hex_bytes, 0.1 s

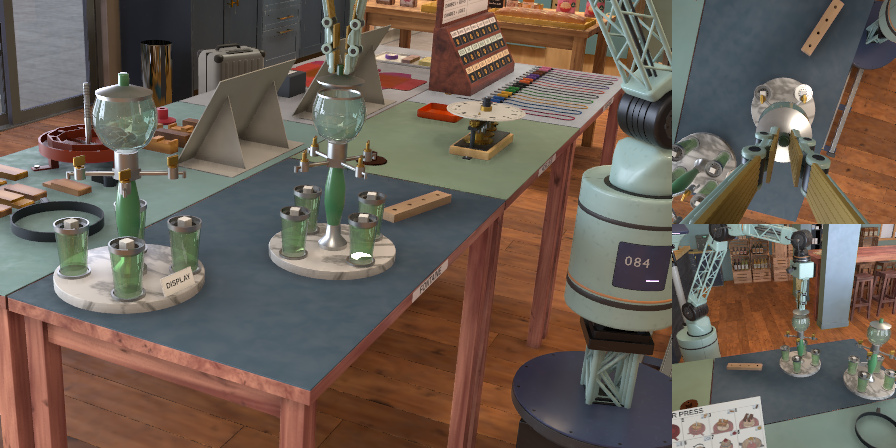R 28 334 1753, 0 100 -1, 95 -1 -30, 17. Camera 738, 2 36 93, 100 -5 0

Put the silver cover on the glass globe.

7FA80281D800800800EAD
